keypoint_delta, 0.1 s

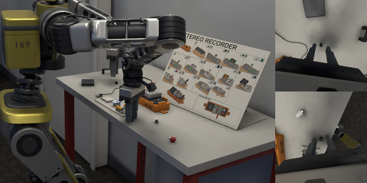R 3 598 1435, 0 100 0, -45 0 -89, 33. L -79 562 1853, 0 100 0, 20 0 98, 33. Base. Camera 615, 1 33 94, 100 -4 0

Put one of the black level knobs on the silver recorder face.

R500500500 L500500500 B500500500
